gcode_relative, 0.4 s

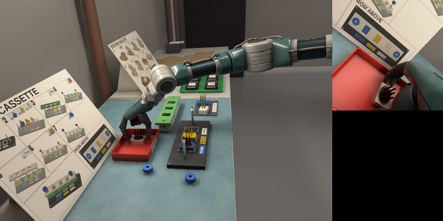R 780 -171 879, -1 -1 -100, 100 -7 -1, 55, tips 15 11 125, 24 81 125, 6 82 126, -10 40 62, -22 40 56. Base. Camera 542 588 1325, 16 -90 -42, -99 -13 -9

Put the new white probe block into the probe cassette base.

G91 G1 X0.6 Y-0.5 Z43.2 A0.0 B0.0 C0.0 S55.4
M100 (ring) 0.1 1.0 1.6
M100 (little) 0.9 -0.5 1.3
